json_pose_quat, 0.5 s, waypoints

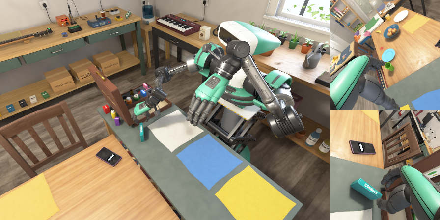R 564 -226 901, -8 -15 -98, 85 -52 1, 35, tips 14 22 124, 24 72 125, 6 72 126, -10 40 66, -22 39 59. L 534 174 1244, 0 0 -100, -100 0 0, 96, tips 15 12 123, 21 -106 124, 4 -106 125, -13 -107 122, -28 -104 102. Base. Camera 930 495 1717, -43 -59 -68, -78 62 -4
{"right": {"position": [0.564, -0.226, 0.901], "rotation": [0.046, 0.869, 0.487, -0.074], "gripper": 0.035, "thumb": [0.014, 0.022, 0.124], "index": [0.024, 0.072, 0.125], "middle": [0.006, 0.072, 0.126], "ring": [-0.010, 0.040, 0.066], "little": [-0.022, 0.039, 0.059]}, "left": {"position": [0.534, 0.174, 1.244], "rotation": [0.001, 0.706, -0.708, 0.003], "gripper": 0.096, "thumb": [0.015, 0.012, 0.123], "index": [0.021, -0.106, 0.124], "middle": [0.004, -0.106, 0.125], "ring": [-0.013, -0.107, 0.122], "little": [-0.028, -0.104, 0.102]}, "base": [0.000, 0.000, 0.000]}

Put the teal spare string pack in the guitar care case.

{"right": {"position": [0.577, -0.222, 0.881], "rotation": [0.043, 0.871, 0.484, -0.071], "thumb": [0.015, 0.022, 0.124], "little": [-0.021, 0.039, 0.059]}}
